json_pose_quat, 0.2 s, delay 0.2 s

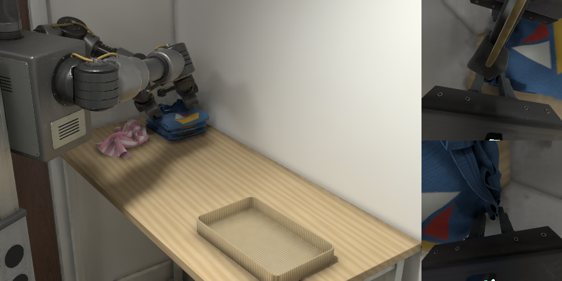R 813 -19 81, 63 30 -72, 32 74 59, 28. L 691 40 80, 74 20 -64, -32 -74 -60, 28. Base. Camera -939 -1204 867, 78 48 -41, 53 -85 0
{"right": {"position": [0.813, -0.019, 0.081], "rotation": [0.278, 0.259, 0.890, 0.252], "gripper": 0.028}, "left": {"position": [0.691, 0.040, 0.080], "rotation": [0.230, -0.862, 0.281, -0.355], "gripper": 0.028}, "base": [0.000, 0.000, 0.000]}

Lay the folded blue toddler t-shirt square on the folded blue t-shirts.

{"right": {"position": [0.818, -0.006, 0.085], "rotation": [0.279, 0.261, 0.886, 0.263], "gripper": 0.037}, "left": {"position": [0.696, 0.053, 0.086], "rotation": [0.244, -0.856, 0.285, -0.356], "gripper": 0.036}, "base": [0.000, 0.000, -0.001]}
